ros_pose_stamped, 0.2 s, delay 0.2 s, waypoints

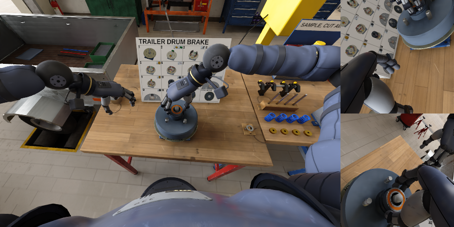R 402 -71 999, 0 0 -100, -5 100 0, 45, tips 15 17 124, 24 76 125, 5 77 125, -10 43 56, -22 42 51. L 450 150 988, 0 0 -100, -42 91 0, 75, tips 15 -2 124, 24 -92 125, 6 -92 125, -10 -40 66, -21 -39 60. Base. Head -7 56. Camera 120 -9 1398, 55 -7 -83, -13 -99 0
right_pose: {position: {x: 0.4017, y: -0.0713, z: 0.9988}, orientation: {x: 0.028, y: -1.000, z: -0.001, w: 0.000}}
right_gripper: {position: 0.0447}
right_thumb: {thumb_x: 0.0146, thumb_y: 0.0166, thumb_z: 0.1243}
right_index: {index_x: 0.0239, index_y: 0.0759, index_z: 0.1254}
right_middle: {middle_x: 0.0048, middle_y: 0.0768, middle_z: 0.1250}
right_ring: {ring_x: -0.0105, ring_y: 0.0432, ring_z: 0.0556}
right_little: {little_x: -0.0220, little_y: 0.0418, little_z: 0.0508}
left_pose: {position: {x: 0.4503, y: 0.1500, z: 0.9876}, orientation: {x: 0.214, y: -0.977, z: 0.002, w: 0.000}}
left_gripper: {position: 0.0752}
left_thumb: {thumb_x: 0.0149, thumb_y: -0.0016, thumb_z: 0.1244}
left_index: {index_x: 0.0239, index_y: -0.0918, index_z: 0.1253}
left_middle: {middle_x: 0.0064, middle_y: -0.0919, middle_z: 0.1254}
left_ring: {ring_x: -0.0099, ring_y: -0.0398, ring_z: 0.0659}
left_little: {little_x: -0.0215, little_y: -0.0387, little_z: 0.0597}
base: {forward: 0.0000, left: 0.0000, turn_left: 0.000}
head: {pan: -0.126, tilt: 0.978}

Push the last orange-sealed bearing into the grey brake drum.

right_pose: {position: {x: 0.4017, y: -0.0707, z: 0.9991}, orientation: {x: 0.028, y: -1.000, z: 0.000, w: 0.000}}
right_gripper: {position: 0.0538}
right_thumb: {thumb_x: 0.0146, thumb_y: 0.0133, thumb_z: 0.1243}
right_index: {index_x: 0.0239, index_y: 0.0800, index_z: 0.1254}
right_middle: {middle_x: 0.0057, middle_y: 0.0823, middle_z: 0.1250}
right_ring: {ring_x: -0.0104, ring_y: 0.0412, ring_z: 0.0596}
right_little: {little_x: -0.0220, little_y: 0.0403, little_z: 0.0543}
left_pose: {position: {x: 0.4505, y: 0.1495, z: 0.9875}, orientation: {x: 0.215, y: -0.977, z: 0.002, w: -0.001}}
left_gripper: {position: 0.0750}
left_thumb: {thumb_x: 0.0148, thumb_y: -0.0012, thumb_z: 0.1239}
left_index: {index_x: 0.0240, index_y: -0.0919, index_z: 0.1252}
left_middle: {middle_x: 0.0062, middle_y: -0.0923, middle_z: 0.1253}
left_ring: {ring_x: -0.0100, ring_y: -0.0399, ring_z: 0.0655}
left_little: {little_x: -0.0211, little_y: -0.0391, little_z: 0.0593}
base: {forward: -0.0001, left: 0.0000, turn_left: 0.000}
head: {pan: -0.125, tilt: 0.978}
